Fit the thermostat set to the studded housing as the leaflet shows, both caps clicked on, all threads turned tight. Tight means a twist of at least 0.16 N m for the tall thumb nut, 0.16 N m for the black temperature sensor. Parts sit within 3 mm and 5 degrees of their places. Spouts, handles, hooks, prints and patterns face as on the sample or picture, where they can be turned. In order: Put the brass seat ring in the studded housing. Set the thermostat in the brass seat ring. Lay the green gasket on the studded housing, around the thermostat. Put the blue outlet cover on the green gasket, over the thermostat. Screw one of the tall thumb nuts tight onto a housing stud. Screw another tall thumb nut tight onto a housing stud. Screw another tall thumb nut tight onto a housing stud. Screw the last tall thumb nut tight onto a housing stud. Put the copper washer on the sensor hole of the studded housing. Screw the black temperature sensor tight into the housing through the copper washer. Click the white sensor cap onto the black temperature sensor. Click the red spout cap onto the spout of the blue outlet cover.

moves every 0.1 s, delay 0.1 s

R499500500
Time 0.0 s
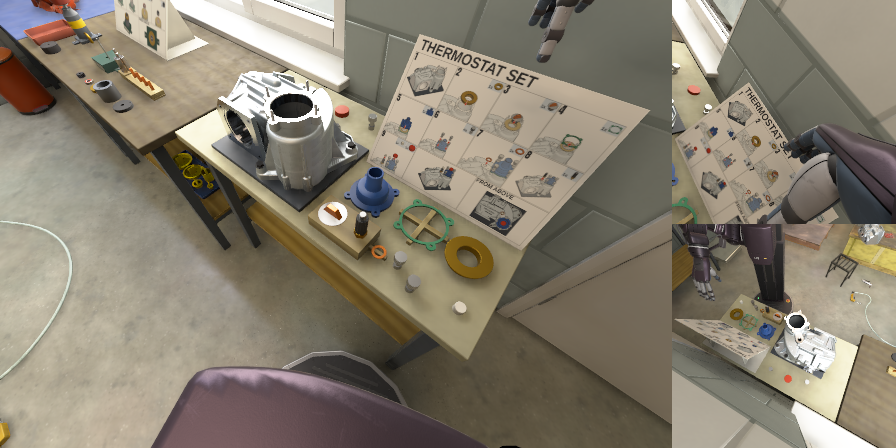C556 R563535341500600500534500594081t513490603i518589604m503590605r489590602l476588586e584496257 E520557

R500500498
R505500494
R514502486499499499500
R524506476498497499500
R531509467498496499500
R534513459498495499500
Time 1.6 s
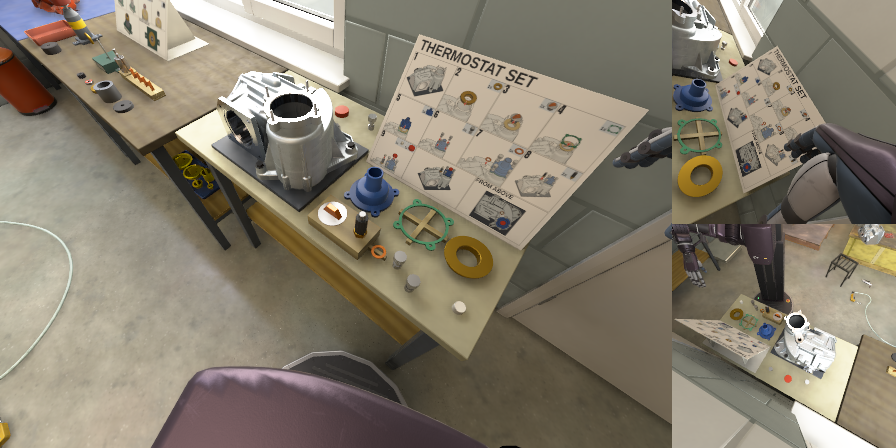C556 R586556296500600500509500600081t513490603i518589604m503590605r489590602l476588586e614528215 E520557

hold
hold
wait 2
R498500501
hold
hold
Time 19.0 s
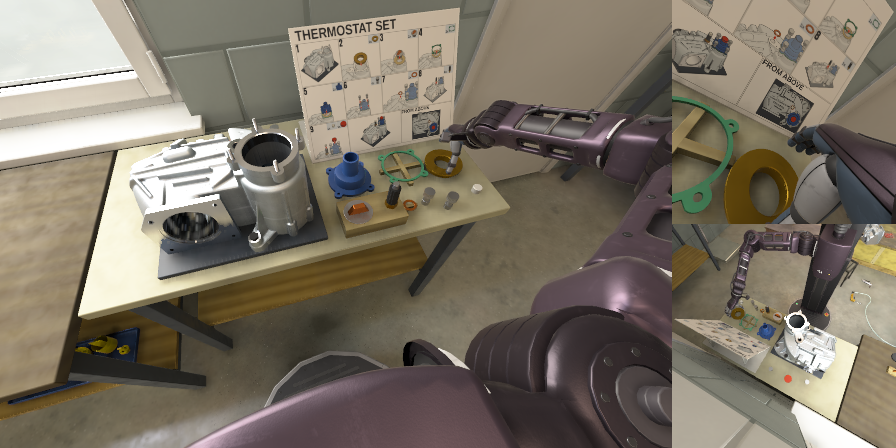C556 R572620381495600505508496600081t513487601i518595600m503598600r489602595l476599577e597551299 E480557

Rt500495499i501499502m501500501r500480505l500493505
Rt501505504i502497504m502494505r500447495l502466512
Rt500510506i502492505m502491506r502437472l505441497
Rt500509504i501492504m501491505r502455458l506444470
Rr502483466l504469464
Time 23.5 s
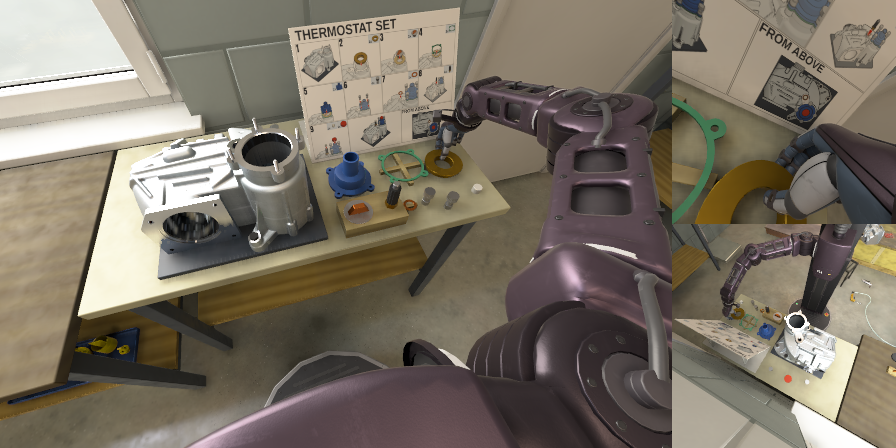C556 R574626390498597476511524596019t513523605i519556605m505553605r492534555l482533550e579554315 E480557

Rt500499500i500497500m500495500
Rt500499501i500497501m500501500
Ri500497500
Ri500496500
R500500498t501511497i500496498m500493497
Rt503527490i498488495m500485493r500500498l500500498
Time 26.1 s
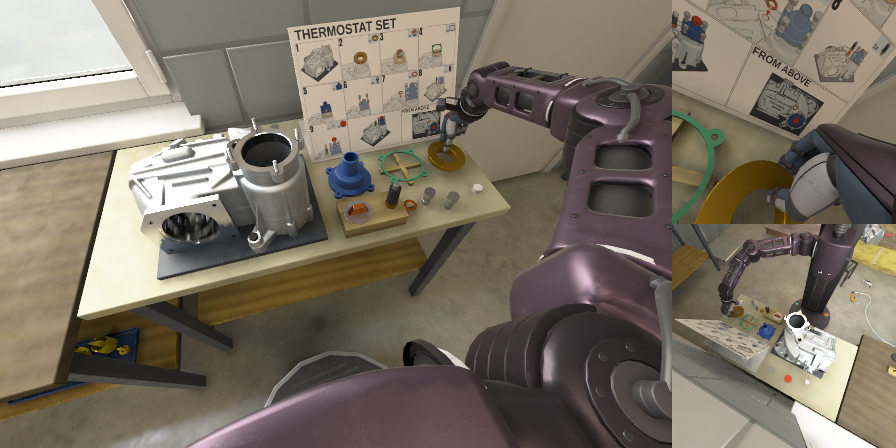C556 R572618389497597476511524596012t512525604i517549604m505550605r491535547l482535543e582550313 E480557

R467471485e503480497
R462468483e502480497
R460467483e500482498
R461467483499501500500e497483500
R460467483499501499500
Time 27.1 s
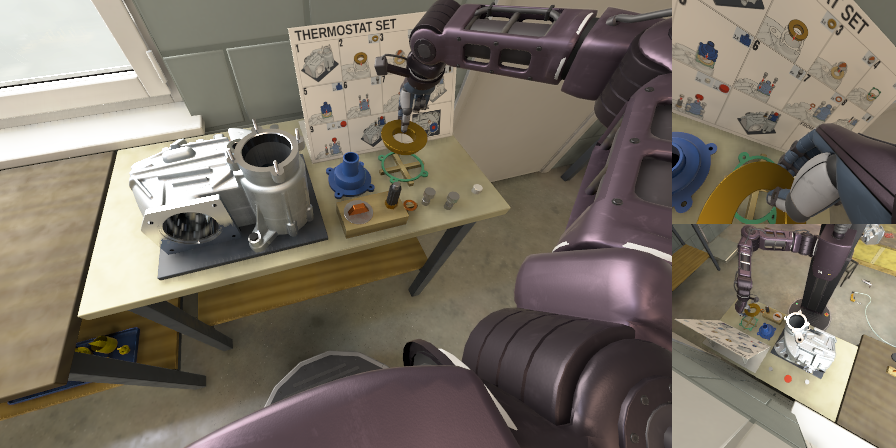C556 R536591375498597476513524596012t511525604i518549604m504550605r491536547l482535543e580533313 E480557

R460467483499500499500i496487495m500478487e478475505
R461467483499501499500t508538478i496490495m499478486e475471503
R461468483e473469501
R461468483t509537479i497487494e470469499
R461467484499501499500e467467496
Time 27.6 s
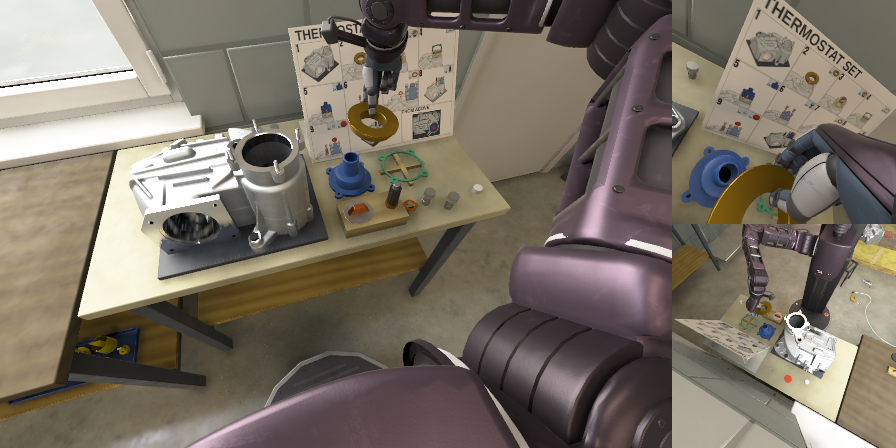C556 R516576367499597476515524596011t509526603i521548604m505551605r491536547l482535543e568520315 E480557

R461467484t510537479m498476485e466469495
R460468483e465470492
R459469483e464473491
R458478482500501499500e461476490
R456491481e460484493
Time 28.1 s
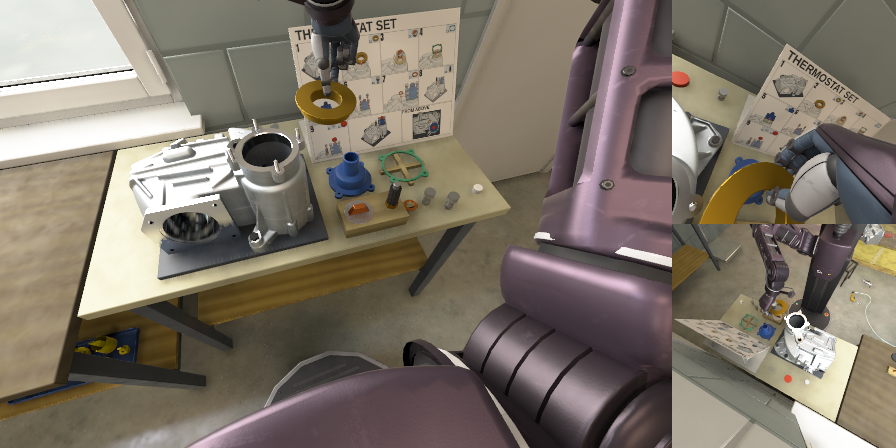C556 R496561360500597476516524596011t512525604i522548604m505550605r491536547l482535543e551504312 E480557

R457506482e462494498
R462517484499501500500
R470520487
R480515491t507538478i495486494
R489506494
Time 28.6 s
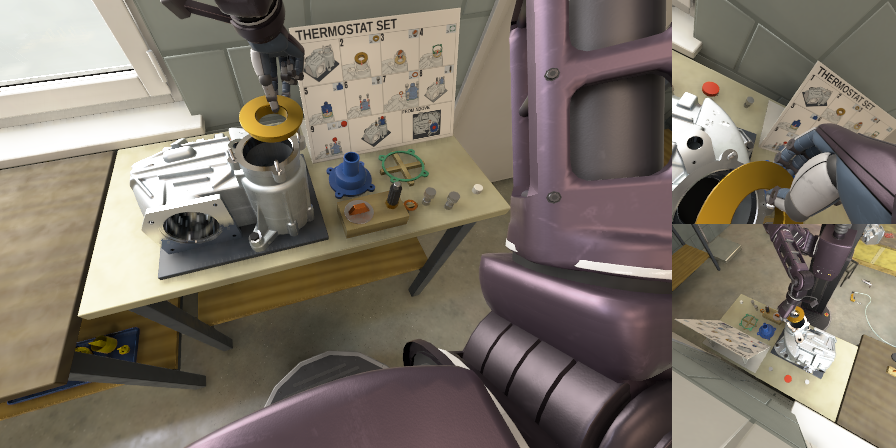C556 R477565352501597476518523596012t513525604i522549604m505550605r491536547l482535543e533501311 E480557

hold
R499498498i498483492m499479486
hold
Rt499538478m499482487
Rt498539478i492485494m499482488
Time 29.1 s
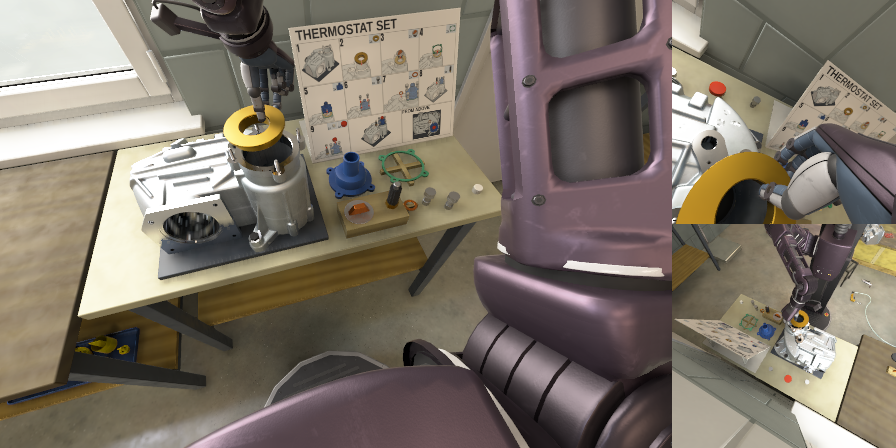C556 R474567351501597476518523596011t519524604i525549605m505547604r491536547l482535543e530502311 E480557

R503499498501500502500
R507502497503500504500
R508505496503501505500t502538478i496482492
R507507496502501505500
R504507497501500503500
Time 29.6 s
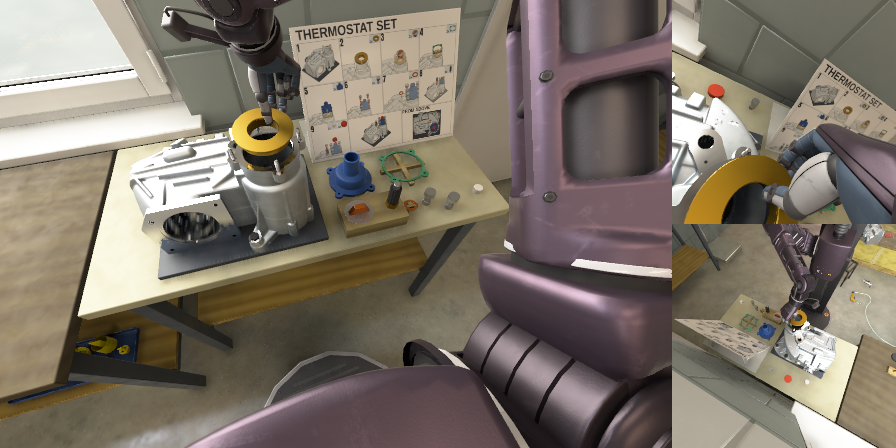C556 R476569350497598480517520596012t516525604i518551605m504548604r491536547l482535543e534502311 E480557

R501506498t500537479i500480491
R499503498
hold
Rt499538478i497482492
hold
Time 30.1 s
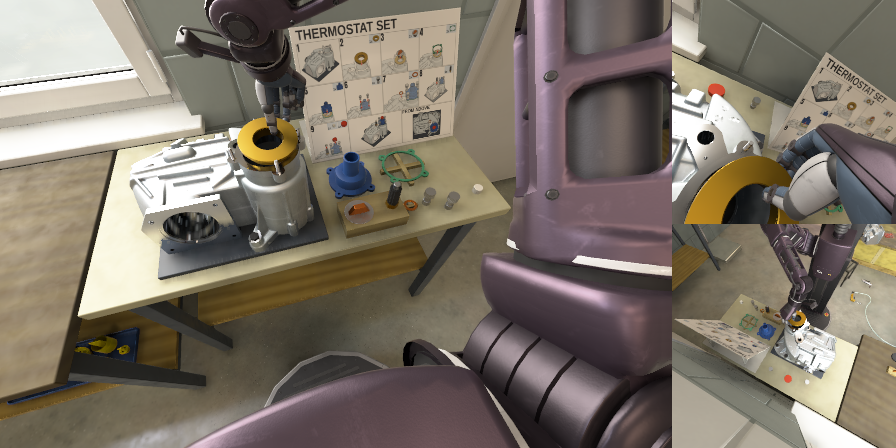C556 R477573350494598481517519597012t515525604i520550605m504548604r491536547l482535543e536502312 E480557

R500497499
R498497500499500499500t500535482m500481489
R496497500499500497500t499532484i503483493m500483490
R494497500499501495500t498531485i503484493
R493497500499501494500t498530486i502486494m500484491
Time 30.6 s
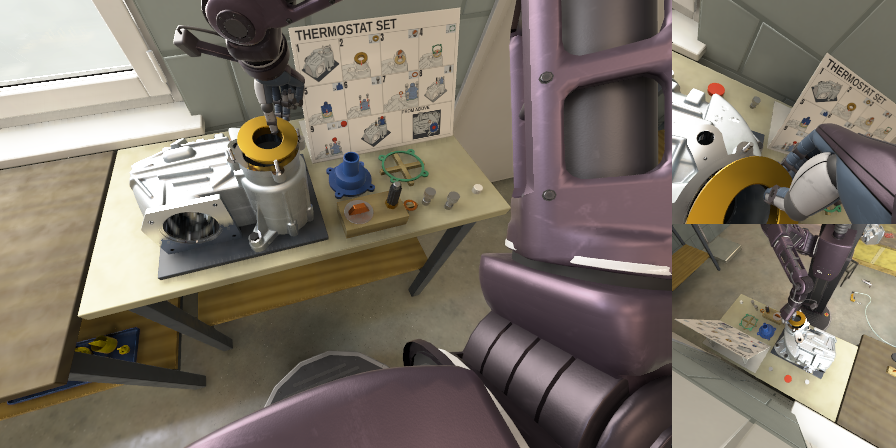C556 R476572350496598481517519597012t514525604i515550605m504549605r491536547l482535543e534503312 E480557

R494499500499500496500t498530486i501489495
R497501499500499498500t500529487i500491497
R499503498i500492497m500484491
R500503497e497499499
R500503497t501527488
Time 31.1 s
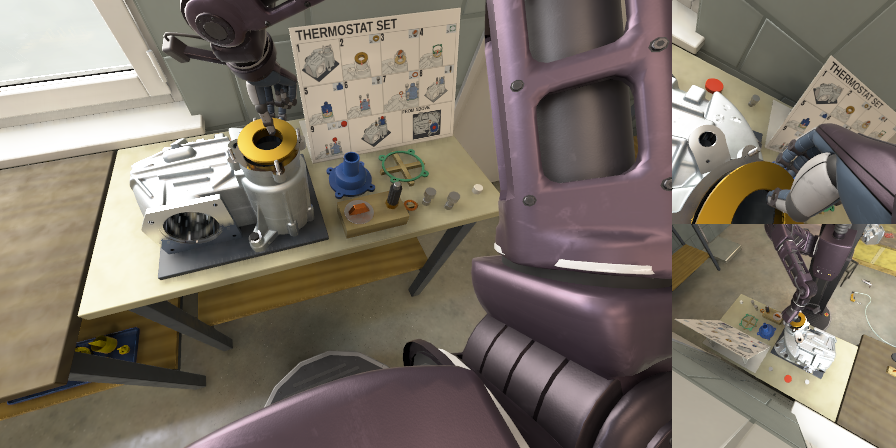C556 R474573351502598481519518597012t511525604i520550605m504550605r491536547l482535543e529504312 E480557

R500502497
hold
hold
hold
hold
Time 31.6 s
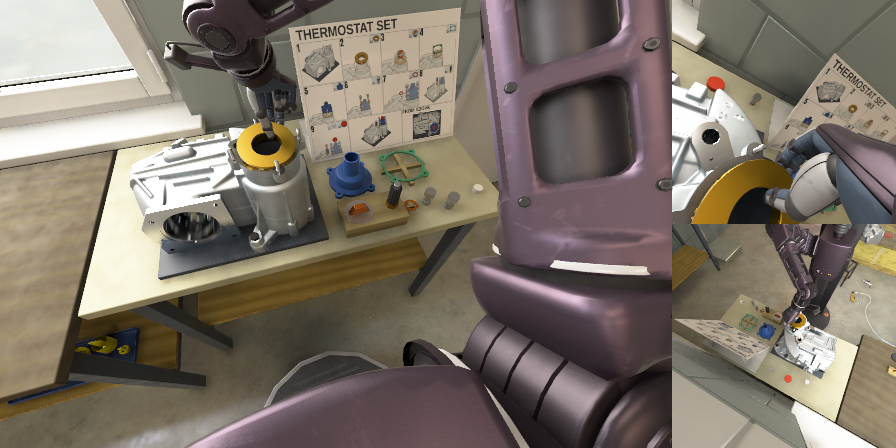C556 R474575350502598481519518597013t513525604i521550605m506550605r491536547l482535543e529503312 E480557

hold
R501499498501500500500t499514496i499496499m499491496
Rt501500500i500499500m500499500
Rt500498500i500502500m500502500
R501499499499500500500t500496500i500504500m500505500
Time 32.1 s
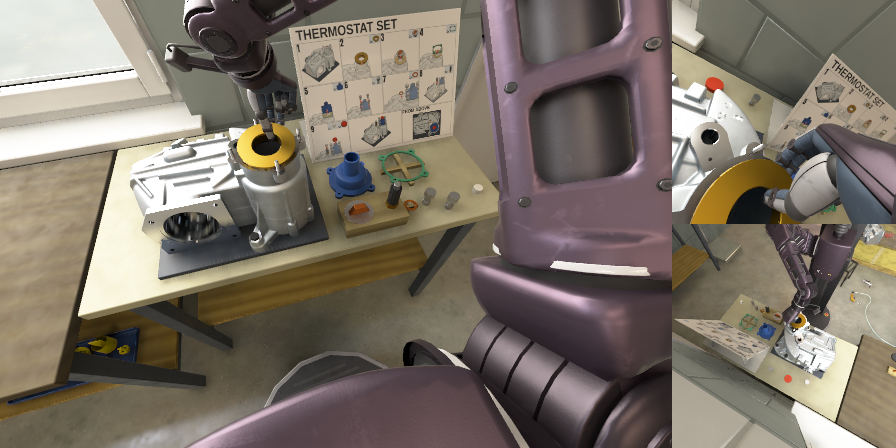C556 R474575350502598482519517597015t514523605i521551605m506550605r491536547l482535543e529503312 E480557

R500499499t499491500i500510500m500512500r500500501l500500501
Rt499490500i499514500m500514500r500498505l501498502
Rt499494500i499514500m499511499r500499504l500498504
Rt500499500i498511500m499504500r500498504l500499503
Ri499502500m499499500r500500504l500500502
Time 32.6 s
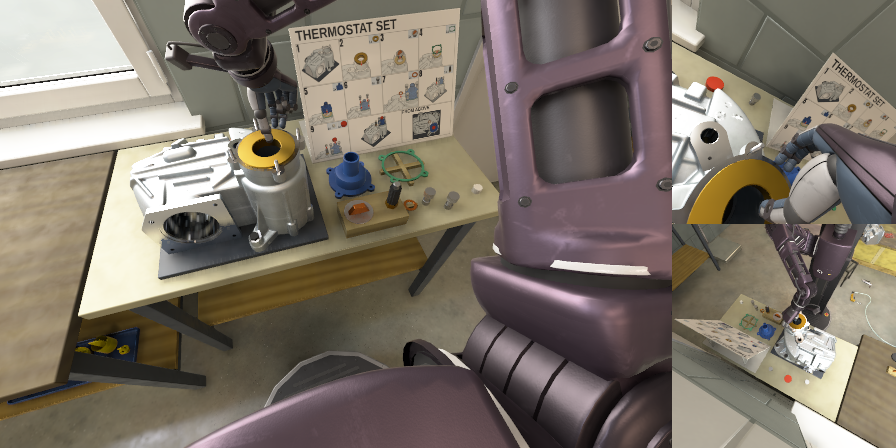C556 R474575351502598481519518597039t513514605i520566605m506566605r491534551l482533546e529503312 E480557

Ri500497500r500500504l500501503
hold
Ri500497500l500500501
Rl501500501
hold
R499498499
Rl500499501
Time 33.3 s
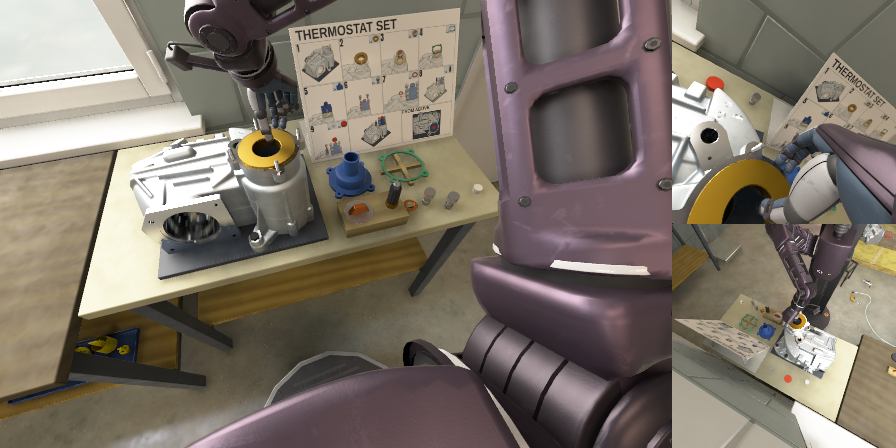C556 R474575351502598481519518597036t513515605i520564605m505564605r492534555l482534549e529503312 E480557

hold
R500499499
hold
hold
R499499498
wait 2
R500496499
R500492499
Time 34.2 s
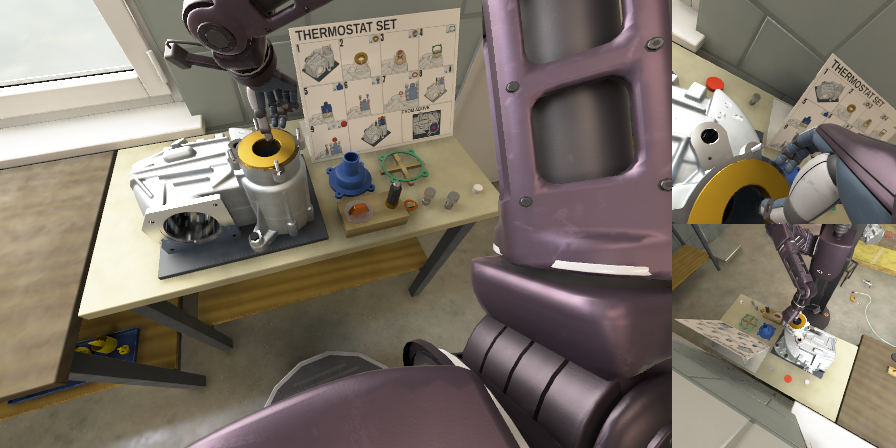C556 R474575350502598481519518597036t513515605i520564605m505564605r492534555l482533550e529503312 E480557

R500486499
R499483499
R499484499
R499489499
R499494499
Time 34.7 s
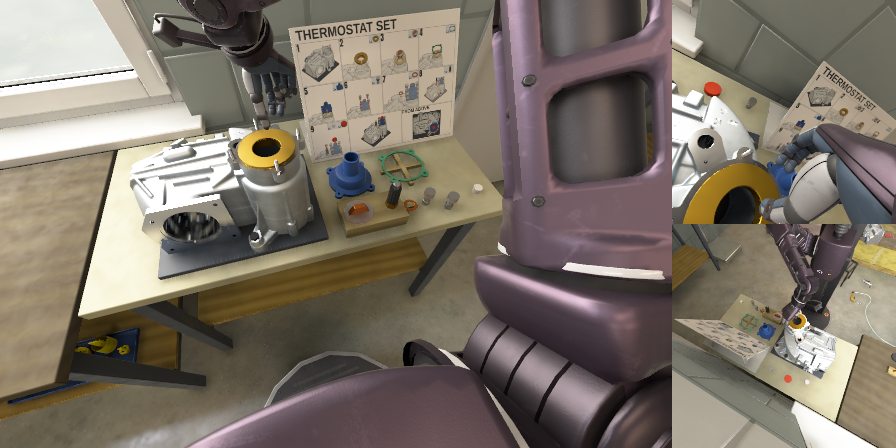C556 R474568351502598481519518597036t513515605i520564605m505564605r492534555l482533550e530501311 E480557

hold
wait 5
R499501498
hold
R500500499
hold
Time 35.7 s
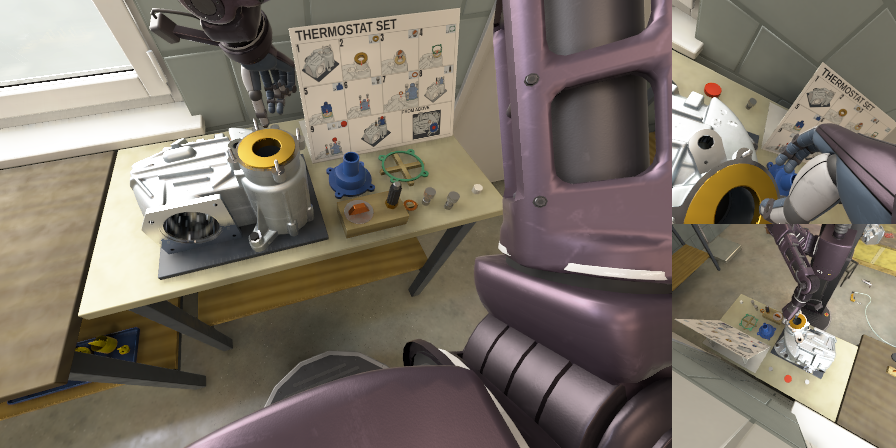C556 R474567350502598481519518597036t513515605i520564605m505564605r492534555l482533550e530501311 E480557

hold
R499497499
R499492499e498492499
R499485498e498484499
R499479498e499478499
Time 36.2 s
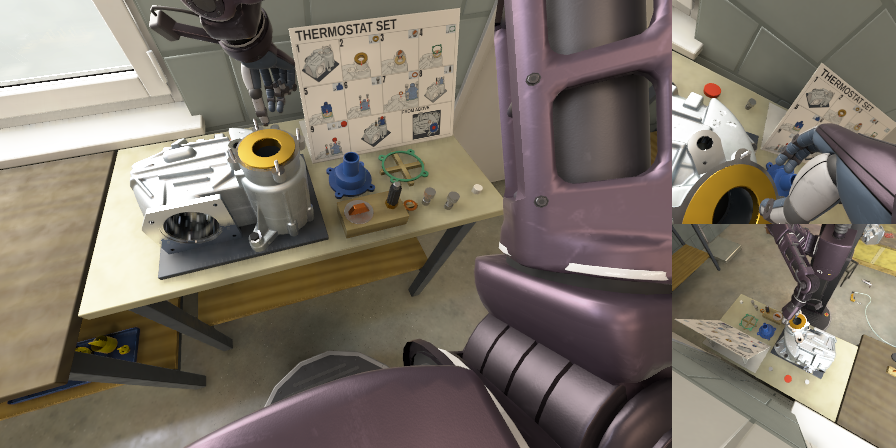C556 R474567350502598481519518597036t513515605i520564605m505564605r492534555l482533550e530501310 E480557

R499474498e500477499
R499473499e501477499
R500476499e500478500
R500478499e500479500
R499479499e500480500
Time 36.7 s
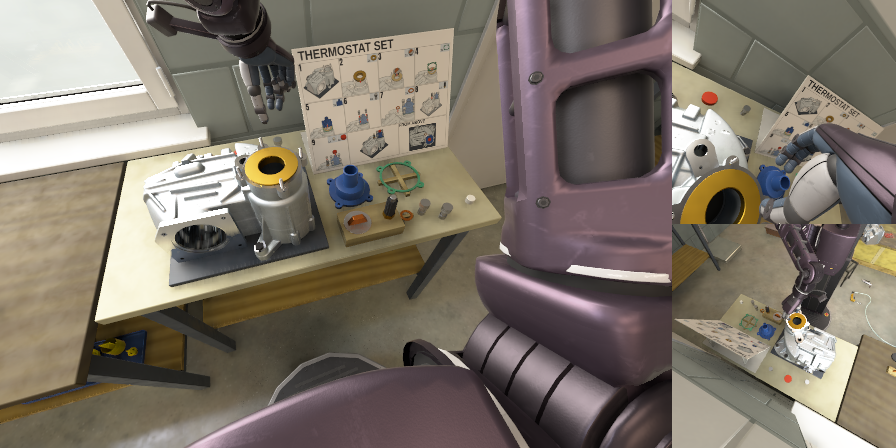C556 R474566350502598481519518597036t513515605i520564605m505564605r492534555l482533550e530500310 E480557

R499479499e500480500
R499480499e500480501
R499478499e500478500
R499478499e500478500
R500479499e500478500
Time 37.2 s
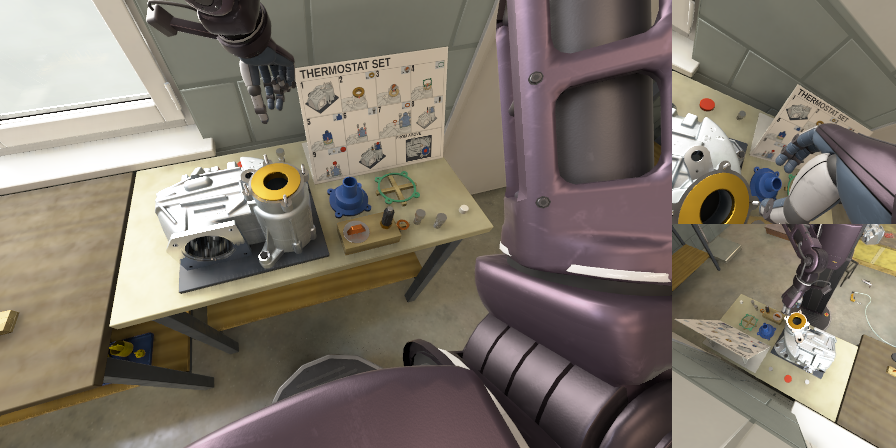C556 R474566350502598481519518597036t513515605i520564605m505564605r492534555l482533550e530500310 E480557

R500483498e499480501
R499490498e499486501
hold
hold
hold
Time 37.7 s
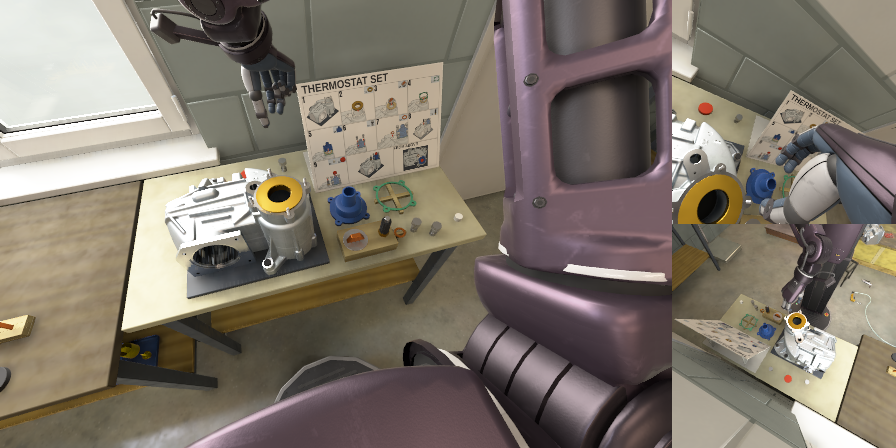C556 R474568350502598481519518597036t513515605i520564605m505564605r492534555l482533550e530501310 E480557

hold
hold
R503504498501499500500t500503500i500499500m500499500
R507511497501498500500t501513498i500495500m500494499r500500499l500500499
R514522494502496501500t500505499i500498500m500498499r500499500l501500500
R521532492503494501500t501514497i499493499m500492498r500500499l501500499e526512511
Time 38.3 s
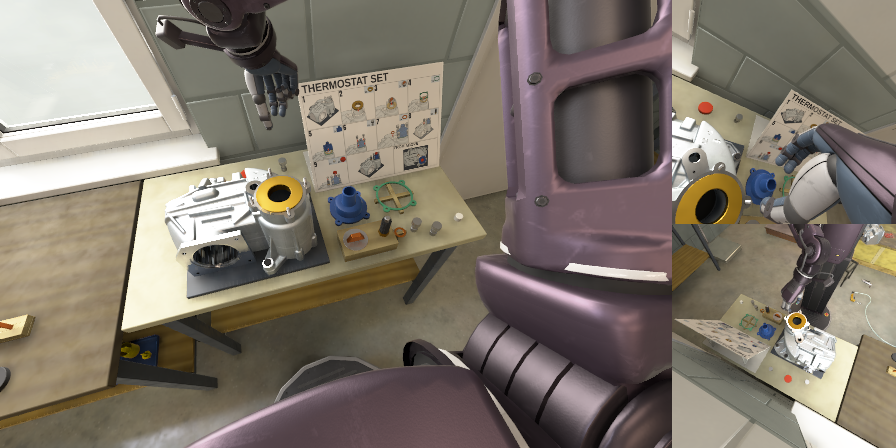C556 R476569350503598482517517597031t513518604i520562605m505562605r492534555l482533550e531501311 E480557

R527540491503492502500t499496501i500499500m500500501r500500501l500500501e534522517
R529544490503491502500e539533520
R530547490504491502500i501502501e538537518
R529546490504491502500e536539514
R528546489504491501500e534539511
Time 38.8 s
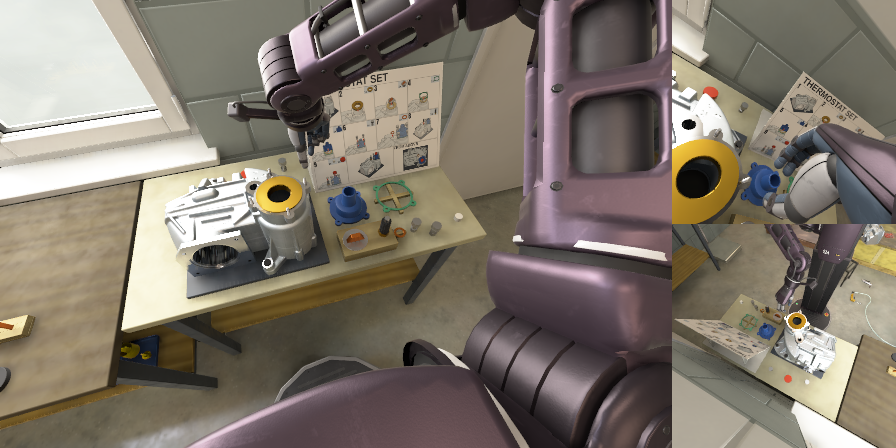C556 R489590346502599488504512599027t512520604i520559605m505560605r492534556l482533550e547513318 E480557

R527546489504491501500e534543508
R527547490504491501500e534546505
R526548491503491501500e537553500
R524548492503492501500e533553496
R523549492504492501500e532553492
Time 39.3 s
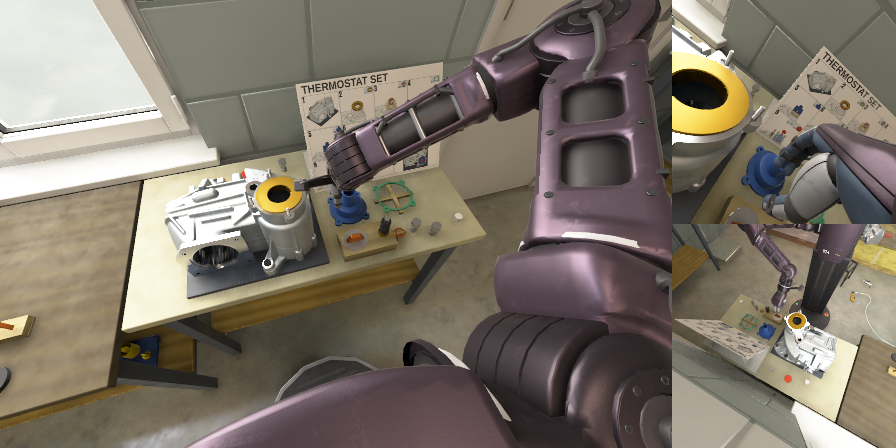C556 R503614341501600494488506599028t512519605i520560606m505560605r492534556l482533550e565536322 E480557

R521546492504493501500
R519542493503494500500e524541486
R513531495502495500500
R509520497502497500500
R503508499e506509495
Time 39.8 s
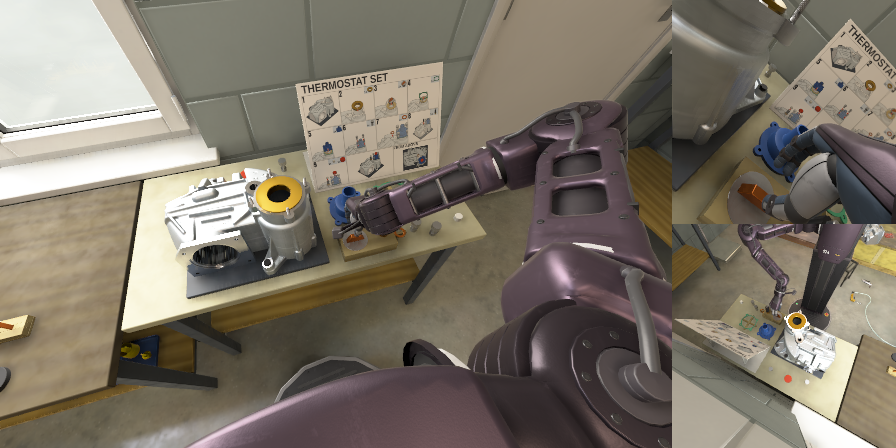C556 R513636338501600499476501597028t512519605i520560606m505560605r492534556l482533550e577558316 E480557

Re504505497
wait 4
R499499500
hold
R499499500
hold
